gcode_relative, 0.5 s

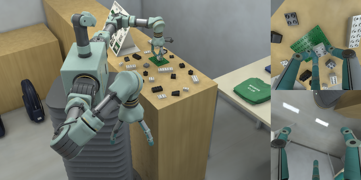R 277 -440 1246, 0 0 -100, 89 46 0, 142, tips 0 -82 147, 71 41 147, -71 41 147. L 380 566 1002, 1 -1 -100, 45 -89 1, 18, tips 0 37 146, 5 -5 145, -5 -5 145. Base. Camera 371 -1242 2048, -7 80 -59, 100 5 -5

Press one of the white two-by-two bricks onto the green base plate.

T1 G91 G1 X0.3 Y0.1 Z0.0
T2 G91 G1 X-4.1 Y16.5 Z-11.0 A0.3 B0.3 C2.9 S21.4
